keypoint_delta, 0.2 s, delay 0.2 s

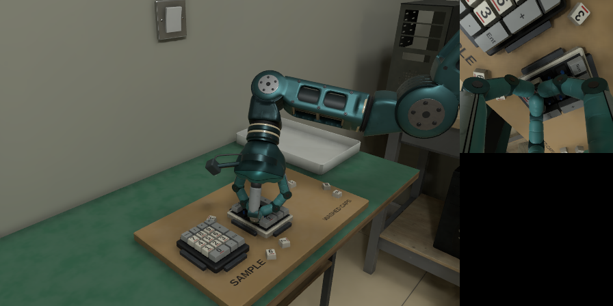R 57 439 644, -1 100 0, 25 1 97, 6, tips 0 -12 136, 10 6 136, -10 6 136. Base. Camera 1350, 0 43 91, 100 0 0

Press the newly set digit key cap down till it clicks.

R500508500501500506498500494t500510494i486492490m514492490 B500500500
